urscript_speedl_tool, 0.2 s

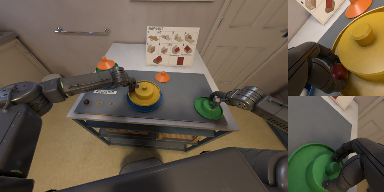R 388 456 308, 0 100 0, 24 0 97, 47, tips 13 9 105, 20 69 106, 6 69 106, -8 34 56, -18 33 50. L -74 450 411, 0 100 0, -24 0 -97, 28, tips 13 -18 104, 20 -59 105, 6 -57 106, -8 -35 48, -18 -35 43. Base. Head -11 52. Camera 527, 0 78 62, 100 0 0

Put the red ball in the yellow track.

speedl(in_tool([-0.006, 0.004, 0.007, 0.00, 0.00, 0.00]), a=5) # right
rq_move(158) # right
set_thumb([0.000, 0.043, 0.000]) # right
set_index([0.000, -0.044, 0.000]) # right
set_middle([0.000, -0.046, 0.000]) # right
set_ring([0.000, 0.000, 0.000]) # right
set_little([0.000, 0.000, 0.000]) # right
speedl(in_tool([-0.002, 0.000, -0.006, 0.00, 0.00, 0.00]), a=5) # left
rq_move(210) # left
set_thumb([-0.002, 0.035, 0.007]) # left
set_index([0.003, -0.023, 0.005]) # left
set_middle([0.001, -0.023, 0.006]) # left
set_ring([0.000, 0.000, 0.000]) # left
set_little([0.000, 0.000, 0.000]) # left
set_base([0.000, 0.000, 0.00])
set_head([0.00, 0.00])
